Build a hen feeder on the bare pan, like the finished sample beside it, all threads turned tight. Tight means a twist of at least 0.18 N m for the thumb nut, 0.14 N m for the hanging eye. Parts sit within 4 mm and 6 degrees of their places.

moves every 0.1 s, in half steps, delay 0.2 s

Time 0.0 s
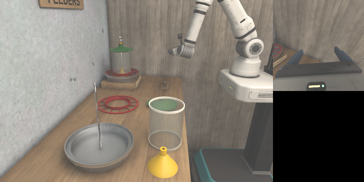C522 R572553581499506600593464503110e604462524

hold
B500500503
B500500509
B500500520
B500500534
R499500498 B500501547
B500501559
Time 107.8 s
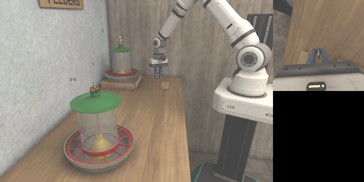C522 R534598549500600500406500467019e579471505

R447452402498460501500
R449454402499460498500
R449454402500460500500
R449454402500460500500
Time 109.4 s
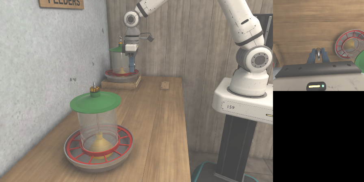C522 R494563469500600501491501400019e575459462

R447470398500460500500
R448472400500460500500
R447474398500458500500
R445474399500458500500
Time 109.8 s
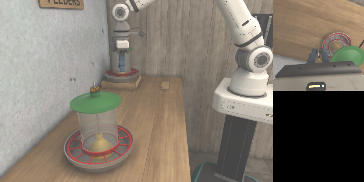C522 R484556449500600500520500402019e570462454

R445476399500460500500
R448478400498460501500
R449480404498462501500
R455482414500466500500
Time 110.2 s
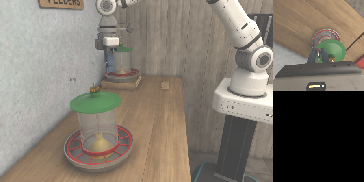C522 R473551428500600501547501412019e561469445

R465488434500476500500
R477492455500480500500
R490494478500466500500
R498496494500446500500
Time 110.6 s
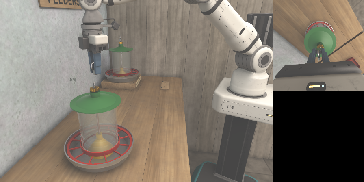C522 R464548410500600500566500425019e553480436

R502500499500436500500
R503500501500434500500
R502500499503434501500
R502498499503438501500
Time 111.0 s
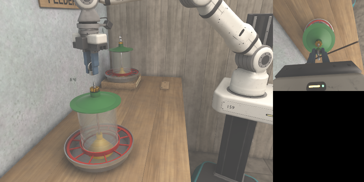C522 R463547407500600500590500456019e552482435

R502498499500458500500
hold
R501500502
hold
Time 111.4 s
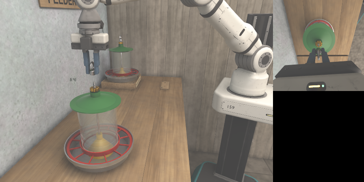C522 R463547407500600500599500489019e552481435

hold
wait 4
R501516504
R500532506
R500538506
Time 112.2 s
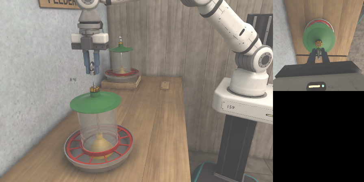C522 R463547407500600500599500490019e552481435

R499534503
R500526500
R500520500
R500512500
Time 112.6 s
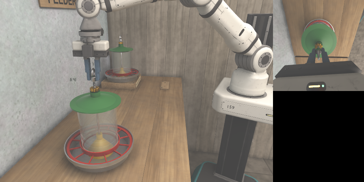C522 R463554408500600500599500490019e552482435

R500504500
hold
hold
R500502500500544500500
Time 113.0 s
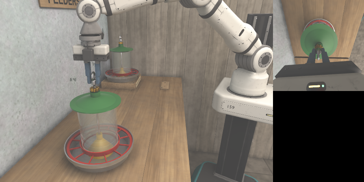C522 R463556408500600500599500490019e551482435

R500502500498590501500
R500502500498616501500
R502502499498618501500
R502502499498620501500
